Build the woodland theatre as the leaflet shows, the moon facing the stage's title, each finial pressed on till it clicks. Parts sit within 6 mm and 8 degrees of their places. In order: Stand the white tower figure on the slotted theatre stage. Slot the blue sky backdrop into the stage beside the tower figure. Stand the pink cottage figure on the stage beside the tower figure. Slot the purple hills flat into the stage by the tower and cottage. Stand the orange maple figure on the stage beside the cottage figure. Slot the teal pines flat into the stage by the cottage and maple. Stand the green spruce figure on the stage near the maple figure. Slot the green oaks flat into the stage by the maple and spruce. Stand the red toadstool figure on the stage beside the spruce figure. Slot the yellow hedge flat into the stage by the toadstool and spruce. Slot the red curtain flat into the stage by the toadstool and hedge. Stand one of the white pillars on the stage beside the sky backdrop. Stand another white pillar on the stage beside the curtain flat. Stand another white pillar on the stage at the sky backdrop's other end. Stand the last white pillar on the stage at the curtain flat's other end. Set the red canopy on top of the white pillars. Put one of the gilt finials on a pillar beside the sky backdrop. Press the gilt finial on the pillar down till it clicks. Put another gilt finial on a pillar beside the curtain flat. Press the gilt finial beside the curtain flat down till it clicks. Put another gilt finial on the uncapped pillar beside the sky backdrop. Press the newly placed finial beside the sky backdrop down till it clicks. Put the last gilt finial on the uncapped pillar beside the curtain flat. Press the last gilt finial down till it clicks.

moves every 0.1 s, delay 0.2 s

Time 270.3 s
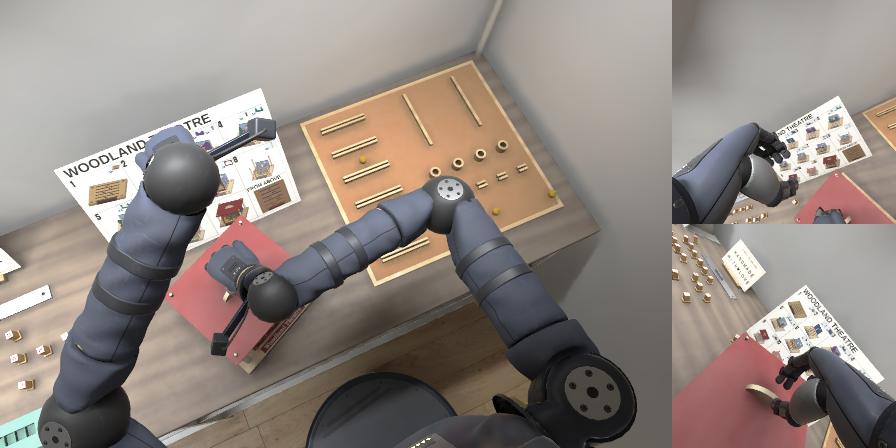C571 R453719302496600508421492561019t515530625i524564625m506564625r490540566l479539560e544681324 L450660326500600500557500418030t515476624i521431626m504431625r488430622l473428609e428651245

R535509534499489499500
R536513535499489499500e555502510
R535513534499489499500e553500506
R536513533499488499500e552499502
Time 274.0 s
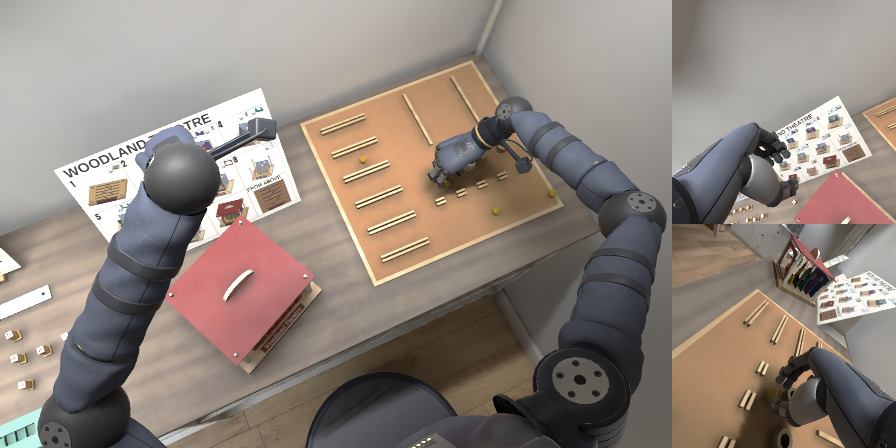C571 R566763372500600500406500465019t515530625i524564625m506564625r490540566l479539560e618686319 L450660326500600500557500418030t515476624i521431626m504431625r488430622l473428609e428651245

hold
R500499500
hold
Rt500506499i500496500m500496500
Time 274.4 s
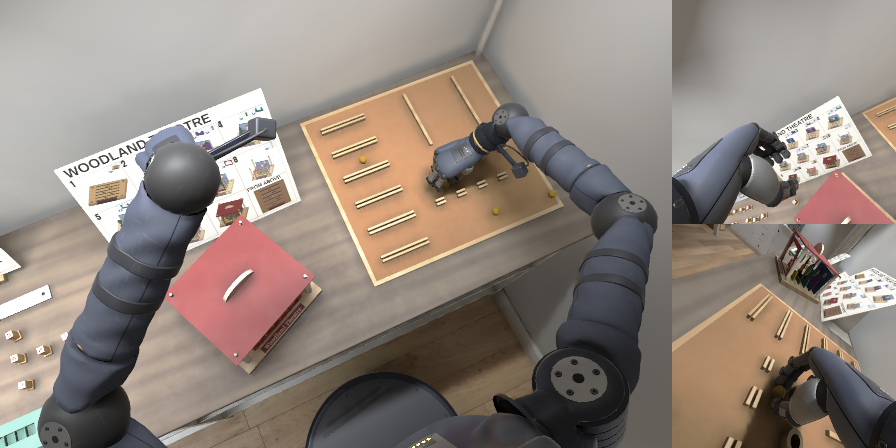C571 R566765372500600500406500465019t515530625i524564625m506564625r490540566l479539560e618687319 L450660326500600500557500418030t515476624i521431626m504431625r488430622l473428609e428651245

Rt500506499
Rt500505500m500495500
Rt500499500m500495500
Rt501502499m500499499
Rt501508497i499497499m500498498r500500498l500501498
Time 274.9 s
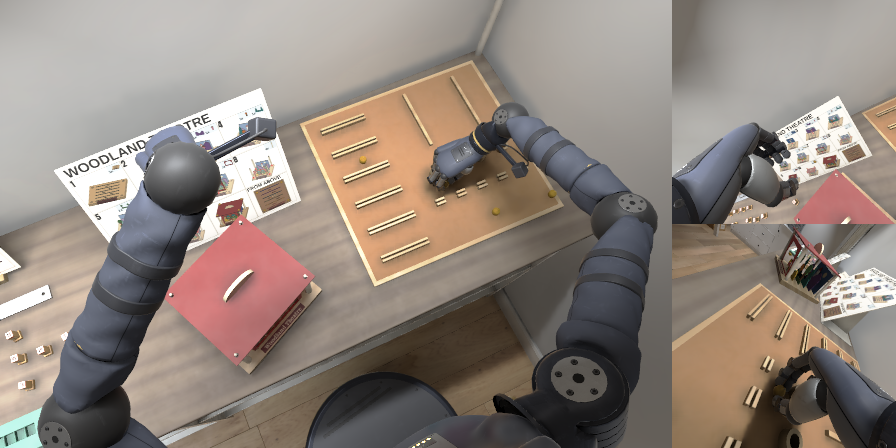C571 R566765372500600500406500465012t515534624i524562625m506561625r490540566l479539560e618687319 L450660326500600500557500418030t515476624i521431626m504431625r488430622l473428609e428651245

Rt501510497r500500497l501500497
Rt500507498m500498499
Rt500507498m500497499r500500497l501501497
Ri500496499r500500497l501500497
